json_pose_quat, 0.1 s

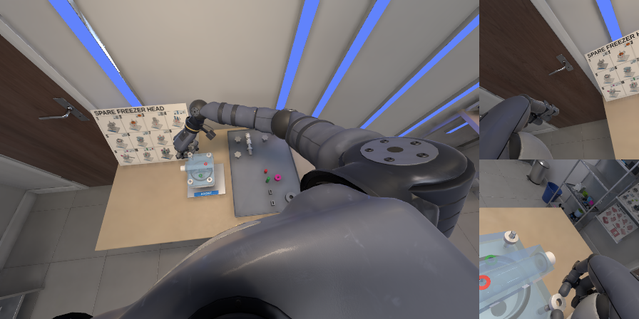R 519 -4 169, -1 2 -100, -14 99 2, 8, tips 17 31 107, 18 63 107, 6 44 66, -10 42 59, -21 41 54. L 415 449 536, 0 0 -100, -100 0 0, 96, tips 15 12 123, 21 -106 124, 4 -106 125, -13 -107 122, -28 -104 102. Base. Head -29 62. Camera 106 -30 791, 41 -22 -89, -48 -88 0
{"right": {"position": [0.519, -0.004, 0.169], "rotation": [0.004, 0.069, -0.998, -0.011], "gripper": 0.008, "thumb": [0.017, 0.031, 0.107], "index": [0.018, 0.063, 0.107], "middle": [0.006, 0.044, 0.066], "ring": [-0.010, 0.042, 0.059], "little": [-0.021, 0.041, 0.054]}, "left": {"position": [0.415, 0.449, 0.536], "rotation": [0.000, 0.707, -0.707, 0.000], "gripper": 0.096, "thumb": [0.015, 0.012, 0.123], "index": [0.021, -0.106, 0.124], "middle": [0.004, -0.106, 0.125], "ring": [-0.013, -0.107, 0.122], "little": [-0.028, -0.104, 0.102]}, "base": [0.000, 0.000, 0.000], "head": [-0.503, 1.089]}

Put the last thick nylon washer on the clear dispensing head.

{"right": {"position": [0.519, -0.004, 0.167], "rotation": [0.006, 0.069, -0.998, 0.002], "gripper": 0.005, "thumb": [0.017, 0.032, 0.106], "index": [0.018, 0.060, 0.106], "middle": [0.006, 0.045, 0.066]}}
